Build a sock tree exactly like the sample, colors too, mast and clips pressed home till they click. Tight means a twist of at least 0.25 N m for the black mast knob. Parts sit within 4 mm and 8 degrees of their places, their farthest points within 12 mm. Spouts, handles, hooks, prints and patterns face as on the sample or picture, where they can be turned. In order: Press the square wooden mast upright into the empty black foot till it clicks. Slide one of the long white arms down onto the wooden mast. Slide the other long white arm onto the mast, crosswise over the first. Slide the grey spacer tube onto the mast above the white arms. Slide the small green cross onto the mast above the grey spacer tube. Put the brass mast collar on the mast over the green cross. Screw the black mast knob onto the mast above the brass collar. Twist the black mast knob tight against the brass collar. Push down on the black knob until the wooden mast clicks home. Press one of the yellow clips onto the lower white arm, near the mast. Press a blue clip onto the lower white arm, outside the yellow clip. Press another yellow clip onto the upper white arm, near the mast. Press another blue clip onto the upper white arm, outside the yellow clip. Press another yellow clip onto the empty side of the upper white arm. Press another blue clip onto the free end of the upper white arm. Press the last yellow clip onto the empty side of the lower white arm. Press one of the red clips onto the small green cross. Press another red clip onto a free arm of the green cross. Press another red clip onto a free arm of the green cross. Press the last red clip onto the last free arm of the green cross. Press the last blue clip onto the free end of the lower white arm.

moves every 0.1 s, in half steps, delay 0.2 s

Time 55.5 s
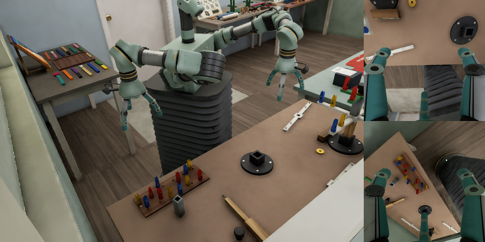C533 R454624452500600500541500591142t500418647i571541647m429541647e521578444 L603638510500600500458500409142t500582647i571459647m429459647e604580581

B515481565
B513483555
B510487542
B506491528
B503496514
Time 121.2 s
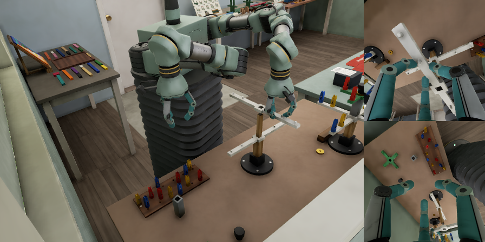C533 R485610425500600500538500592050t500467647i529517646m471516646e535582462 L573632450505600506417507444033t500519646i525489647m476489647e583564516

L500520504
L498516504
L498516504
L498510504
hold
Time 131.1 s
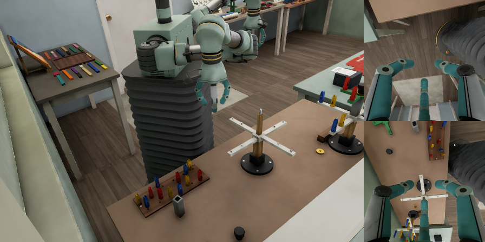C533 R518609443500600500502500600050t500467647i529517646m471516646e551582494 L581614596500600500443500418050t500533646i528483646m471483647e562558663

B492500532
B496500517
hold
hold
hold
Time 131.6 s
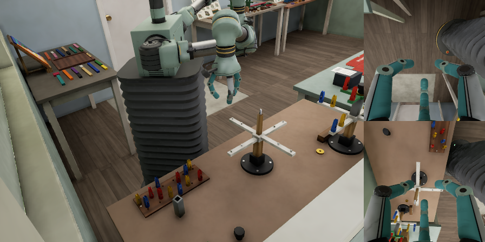C533 R529609453500600500487500599050t500467647i529517646m471516646e554582509 L569614613500600500456500410050t500533646i528483646m471483647e540558677

hold
hold
hold
hold
hold
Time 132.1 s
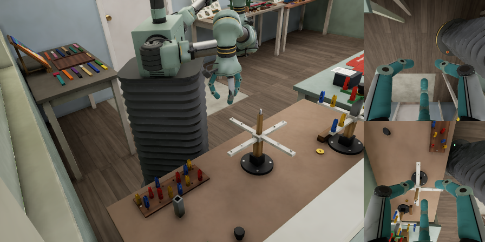C533 R529610453500600500487500599050t500467647i529517646m471516646e554582509 L569614613500600500456500410050t500533646i528483646m471483647e540558677

hold
hold
hold
hold
R480518486500480500500t500499500m499501500e501508490
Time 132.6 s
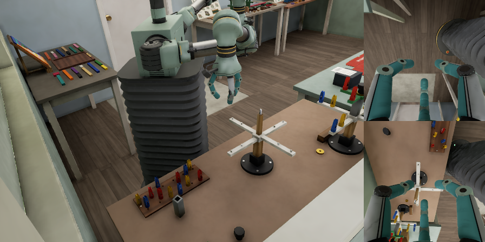C533 R529610452500600500487500599050t500467647i529517646m471516646e554582509 L569614613500600500456500410050t500533646i528483646m471483647e540558677

R462540470500458500500e501514470
R442566452500434500500
R431580441500420500500
R424586436500414500500
R422588434500410500500
R422588436498410500500e487548417
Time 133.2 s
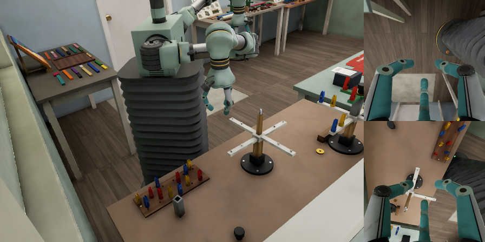C533 R522619446500600500456500590052t500466647i529517646m470517646e554585501 L569614613500600500456500410050t500533646i528483646m471483647e540558677

R423588438498410500500e483536417
R423588438498410500500e478516416
R427584440500412500500e476490416
R440570448498426500500e480480434
R453552461498444500500e482444446
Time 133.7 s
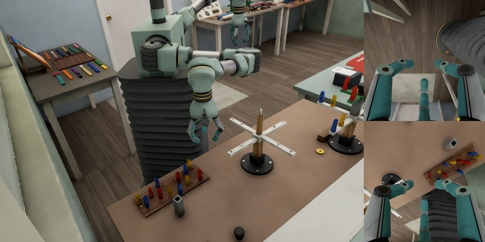C533 R504640431500600501407500537052t500466647i529517646m470517646e550591478 L569614613500600500456500410050t500533646i528483646m471483647e540558677

R462538470498456500500e476396446
R465534474500462500500e458348434
R465534474500464500500e431322419
R467534476498464500500e393314405
R467534474498464502500e357326395
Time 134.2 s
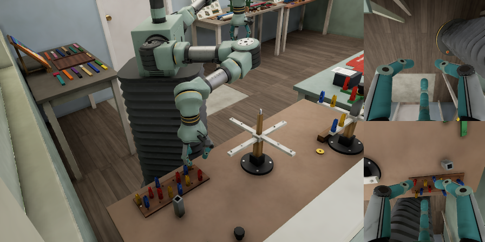C533 R495651423500600501400500501052t500466647i529517646m470517646e546575466 L569614613500600500456500410050t500533646i528483646m471483647e540558677

R469534475498462502500e331356392
R469532473498462502500e325400397
R467538472498458500500e324444401
R453552461498444500500e319490398
R444568452498430500500e332530402
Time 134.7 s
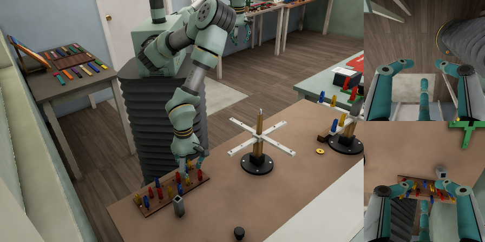C533 R488660417500600501404501471052t500466647i529517646m470517646e508538438 L569614613500600500456500410050t500533646i528483646m471483647e540558677

R442570450498430500500e366552420
R451562459498440500500e411556444
R467546474498460500500e450546465
R481532488498478500500e473532479
R492516497498490500500e491518489
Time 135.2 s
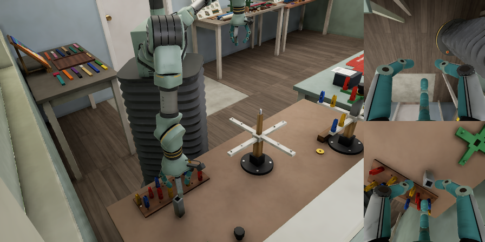C533 R479672408501600501424501435052t500466647i529517646m470517646e483545423 L569614612500600500456500410050t500533646i528483646m471483647e540558677

Re500506496
hold
hold
hold
hold
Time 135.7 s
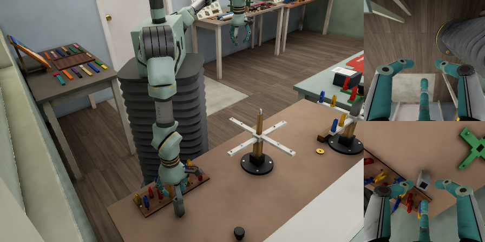C533 R477677406500600500432500427052t500466647i529517646m470517646e479549420 L569614613500600500456500410050t500533646i528483646m471483647e540558677

R498496504
hold
hold
R498496504
hold
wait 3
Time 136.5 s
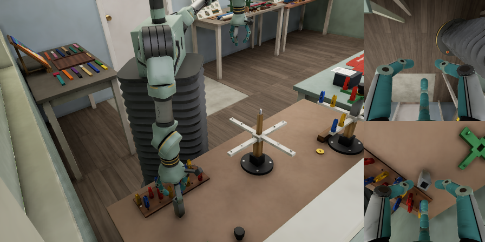C533 R477677407500600500432500427052t500466647i529517646m470517646e478549421 L569614613500600500456500410050t500533646i528483646m471483647e540558677

hold
R498524500t500505500i496498500m504498500
R498546500
R496556500t500505500i496498500m504498500
R498544498500502500500t500505500i496498500m504497500
R498524500t500505500i496498500m504497500
Rt500505500i496498500m504497500
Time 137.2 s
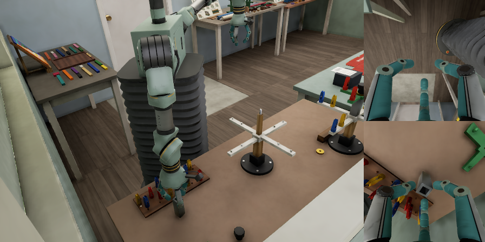C533 R477685407500600500431500427041t500472647i525514646m475515646e477556417 L569614613500600500456500410050t500533646i528483646m471483647e540558677

R498498502500500500500t500505500i496498500m504498500
Rt500505500i496498500m504498500
Rt500505500i496497500m504498500
R498498502t500502499i497498499m504498499
Rt500506496i490494495m510495495
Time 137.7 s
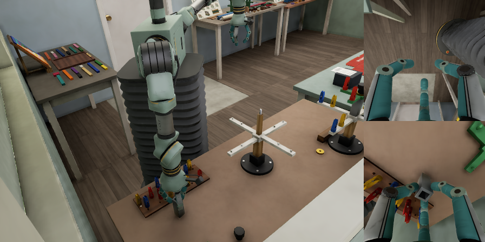C533 R477686406500600500431500428031t500478647i521512647m479512647e477558417 L569614613500600500456500410050t500533646i528483646m471483647e540558677

Rt500511495i484492492m516491492
Rt500512495i483492492m516491492
Ri484492492
Rt500510496
hold
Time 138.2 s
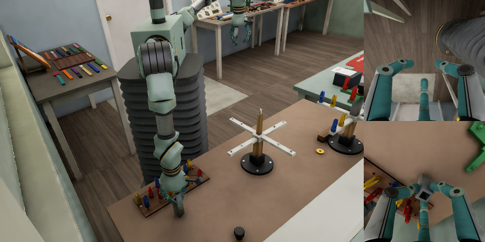C533 R477686406500600500431500428026t500481646i519511646m480510646e477558417 L569614613500600500456500410050t500533646i528483646m471483647e540558677

hold
R503478506i484492492m516494493
R513458511
R535436526500502500500
R559426540500504500500
R576420554500506500500e568424551
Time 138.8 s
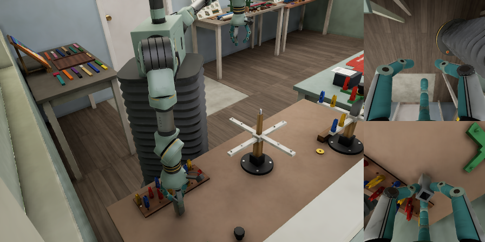C533 R478683407500600500431500428026t500481646i519511646m480510646e478555418 L569614612500600500456500410050t500533646i528483646m471483647e540558677

R587416561500508500500e577422562
R590416562500508500500
R592416564500508500500
R592420564500506500500t500509496i483493492m517494492
R592420564500506500500
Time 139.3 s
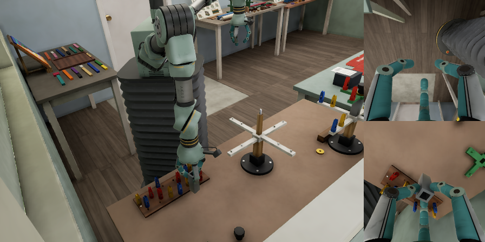C533 R495666419500600500428500431026t500481646i519511646m481510646e491539429 L569614613500600500456500410050t500533646i528483646m471483647e540558677

R590420562500506500500
R590418562502508500500e592446637
R592418562502508500500e589456647
R592418562e580464654
R594420562500506500500e568472653
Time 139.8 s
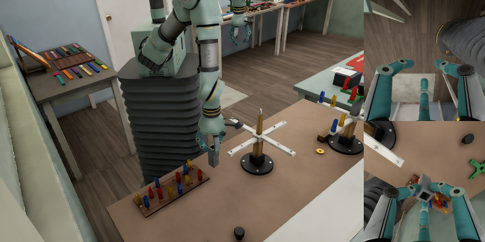C533 R517647434499600500424500435026t500481645i519511646m481511646e513522459 L569614613500600500456500410050t500533646i528483646m471483647e540558677

R592420562500506500500e555482651
R591420560500508498500e554496655
R589420560502508498500m517495492e543504646
R591420560e531508631
R592420562502506500500e516508611
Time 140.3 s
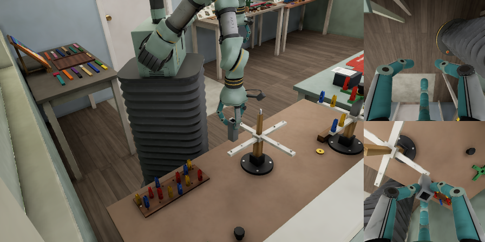C533 R535632446500600500421499439026t500481645i519511646m481511646e523518486 L569614613500600500456500410050t500533646i528483646m471483647e540558677

R591422560500506500500e506506592
R587426557500508500500e493496563
R576436552e488492536
R563450541502504500500t500508496i482494491e488492515
R539478526e498500504
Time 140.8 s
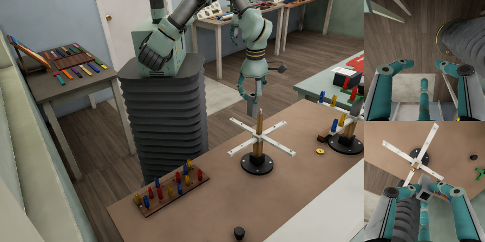C533 R555615460499600500418499443026t500482645i519511646m481511646e526519510 L569614613500600500456500410050t500533646i528483646m471483647e540558677

R519502512502502498500e508508499
R504510502e510508497
Re508506497
Rt500507497m518495492
R496498498500500500500
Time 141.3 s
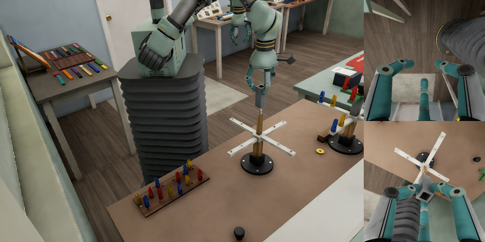C533 R562613465500600500417500444026t500482645i519512646m481511646e524518513 L569614613500600500456500410050t500533646i528483646m471483647e540558677

hold
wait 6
R498500496
hold
hold
Rt500506497m519496491
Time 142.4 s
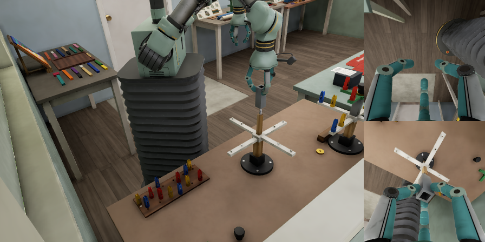C533 R562613465500600500417500444026t500482645i519512646m481511646e525518512 L569614613500600500456500410050t500533646i528483646m471483647e540558677

hold
hold
R498500498t500506498m518496492
R498504498498500502500
R500508498i481494491
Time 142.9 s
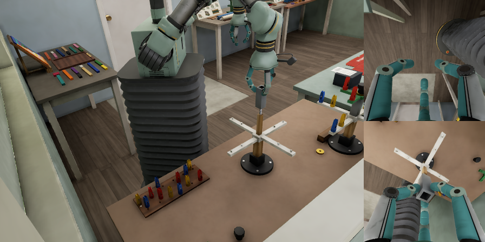C533 R562613464500600500417500444026t500482645i520511646m481512646e525518512 L569614613500600500456500410050t500533646i528483646m471483647e540558677

R500508498498498502500m518495492
R500506498
R500506498
R498510496
R496514496i481495491
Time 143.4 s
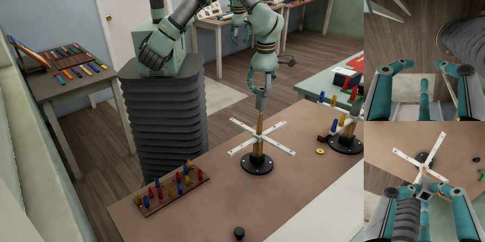C533 R563615464499600499417498444026t500482645i520511646m481512646e526520512 L569614613500600500456500410050t500533646i528483646m471483647e540558677

R496518498
R498520500t500505498
R498520500
R498518498
R496518498
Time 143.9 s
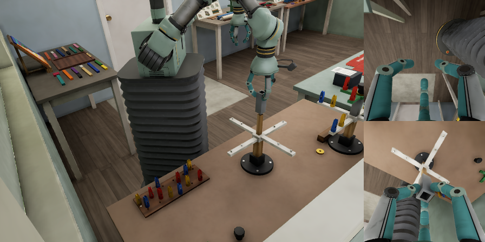C533 R563619464499600499417498444026t500482646i519512646m481512646e527521512 L569614613500600500456500410050t500533646i528483646m471483647e540558677

R496518498
hold
hold
hold
hold
